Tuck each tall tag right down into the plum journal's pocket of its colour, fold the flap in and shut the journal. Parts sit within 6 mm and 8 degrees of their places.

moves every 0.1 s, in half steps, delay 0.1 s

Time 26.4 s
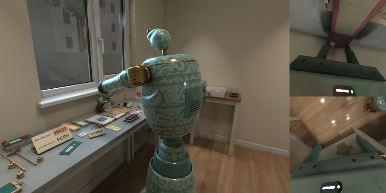C514 R645621636499600500426500433110e580575607 L396614601444576533449500414049e433550514

hold
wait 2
L509506494
L518514490500500498500
L524516487497498495500
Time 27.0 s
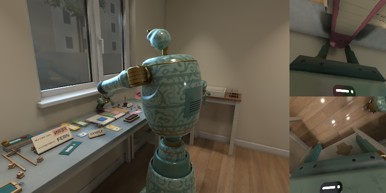C514 R645621636499600500426500433110e580575607 L397615600444576533449500414049e433550513

L529512483496498493500
L534508480497500495500
L536506478497500495500
L536504478497500495500e489496486
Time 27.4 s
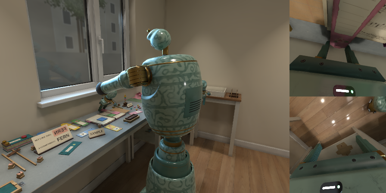C514 R645621636499600500426500433110e580575607 L404618596448579531449500414049e431551510

L536502480e489494486
L531500483
L522500487
L511500493
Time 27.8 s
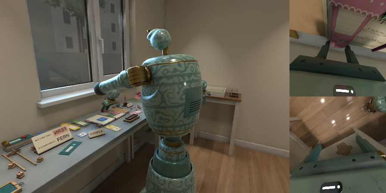C514 R645621636499600500426500433110e580575607 L410618593449581530450500414049e429551507

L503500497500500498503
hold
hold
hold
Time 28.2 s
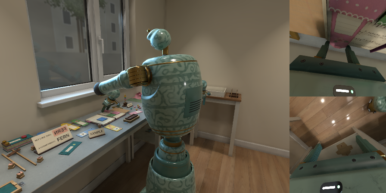C514 R645621636499600500426500433110e580575607 L411618592450581530450500414052e429551507

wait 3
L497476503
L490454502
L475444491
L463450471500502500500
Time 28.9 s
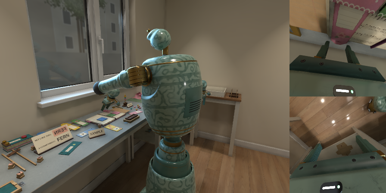C514 R645621636499600500426500433110e580575607 L410614593450581530450501414052e428549506

L448468444
L443490419500502500503e457484419
L441500409e459486411
L438502405500502500500e467488407
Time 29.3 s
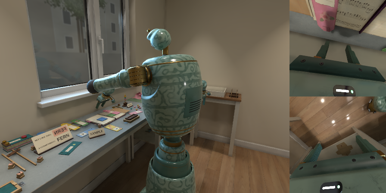C514 R645621636499600500426500433110e580575607 L402607584450581530449500414053e420545495

L438504405e475490407
L438502407500502500500
L443502408
L440502407500502498503
